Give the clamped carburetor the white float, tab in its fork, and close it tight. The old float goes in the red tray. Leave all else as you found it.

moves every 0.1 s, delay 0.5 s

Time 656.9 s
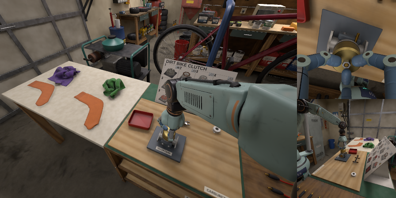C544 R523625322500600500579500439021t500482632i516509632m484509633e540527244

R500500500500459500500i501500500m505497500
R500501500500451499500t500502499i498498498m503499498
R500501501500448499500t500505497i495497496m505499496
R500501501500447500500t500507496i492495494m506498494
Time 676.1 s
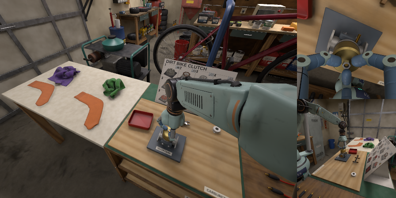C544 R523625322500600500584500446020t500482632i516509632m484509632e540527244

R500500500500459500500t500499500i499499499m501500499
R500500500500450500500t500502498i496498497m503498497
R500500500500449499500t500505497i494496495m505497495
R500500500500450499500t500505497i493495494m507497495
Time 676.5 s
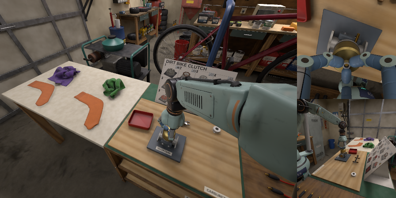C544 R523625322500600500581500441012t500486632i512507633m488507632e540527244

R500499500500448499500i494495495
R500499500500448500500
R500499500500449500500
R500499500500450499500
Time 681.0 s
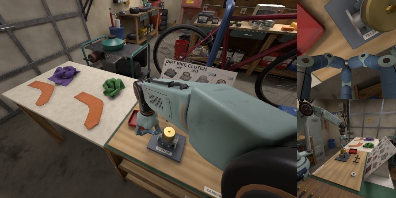C544 R496628322501600500503500400008t500488631i510505632m490506631e530530249

R498518500
R500512500
R500510500t500503498i496498497m503497497
Rt500501499i498499499m501499499
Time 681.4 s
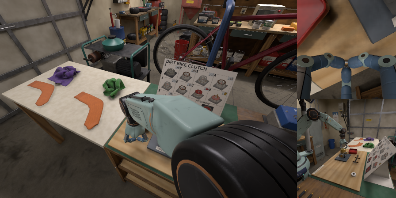C544 R483645322501600500503500400008t500488631i510505632m490506631e521538256

Rt500499500i501500500m499501500
Rt500497500i503502500m497502500
Rt500494501i505503501m495503501
Rt500487501i512507501m489507501
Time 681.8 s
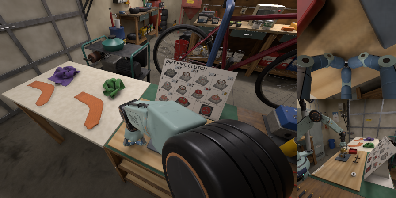C544 R482653323500600500503500400008t500488631i510505632m490506631e519542260

Rt500490501i509505501m491505501
Ri508505501
Ri505504501m498501501
hold
hold
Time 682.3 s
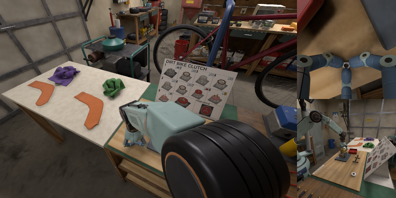C544 R482654322500600500503500400014t500484631i513507631m487507631e519543260

Rt500501500
Ri501501501
hold
Ri500500501
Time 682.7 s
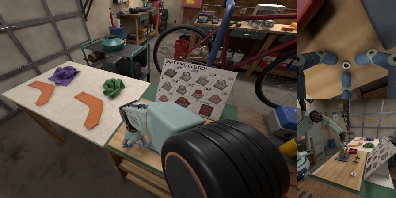C544 R482654323500600500503500400034t500475632i522512632m479512632e519543260

R500499500t500493500i506503501m493504500
R500489500500501500500t500490506i519511515m479512514
R501478500500503501500t500482513i519511515m482510514
R504468500500508501500t500485513i511506510
R508462500500514500500t500490507i501501502
R512460500500518500500i498499500m500500501
R515462500500519500500
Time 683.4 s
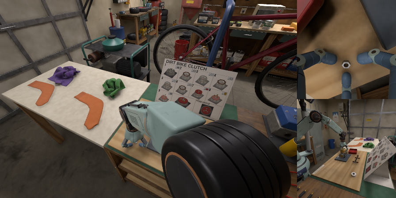C544 R482653322500600500503500400042t500471633i526515634m475514633e519543260

R520465500499519500500
R524468499499519500500
R527470500500519500500
R529472500500518500500
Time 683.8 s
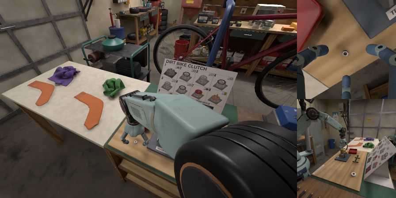C544 R484639322500600501488500401077t500455647i541524647m459523646e522537255

R532475499499518500500
R534479499499519500500
R537484499500519499500
R538489500500518499500
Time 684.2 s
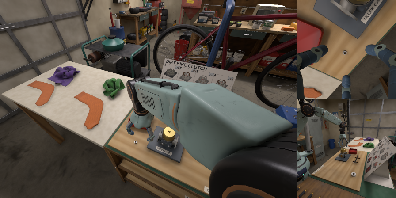C544 R493624322499600500460500408077t500454647i540523647m460523647e528531249

R536501500499517500500
R531512500499516500500
R519517500500511500500
R508516500500506499500
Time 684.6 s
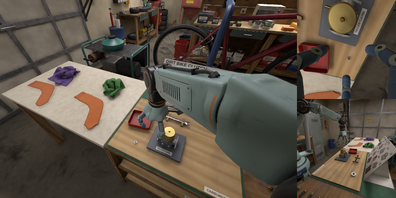C544 R507614322499600500436500423077t500454647i540523647m460523647e534526244

R502509499500502499500
R500503500
hold
hold
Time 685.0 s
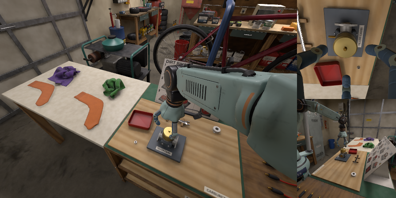C544 R522615322499600500419499441077t500454647i540523647m460523647e540525241

R499508500
R499516500
R500518500
R500516500
R500515500
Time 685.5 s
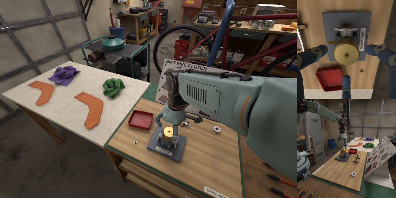C544 R523619322500600500418500443077t500454647i540523647m460523647e540525242

R500513500
R500508500
hold
hold
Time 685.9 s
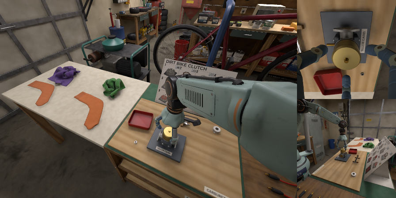C544 R523624322500600500418500443077t500454647i540523647m460523647e540526244

Rt500505497i496497497m505498497
hold
Rt500506495i495497495m505497495
Rt500505494i496498494m504497494
